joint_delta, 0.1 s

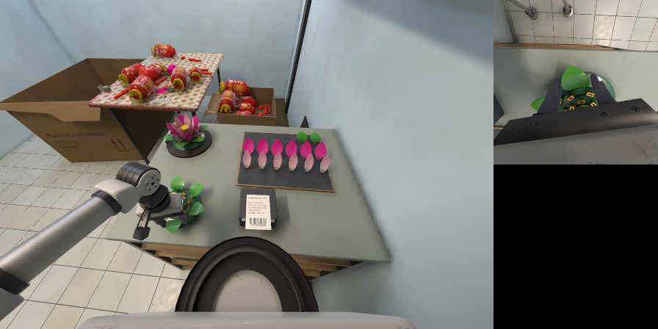R joints -117 105 94 139 81 78 -31, 444 233 48, -4 -1 -100, -18 98 0, 55. Torso joints 581. Base. Head 0 50. Camera 247 0 568, 64 0 -77, 0 -100 0

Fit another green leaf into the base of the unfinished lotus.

R494511472500472510505510 B500500500
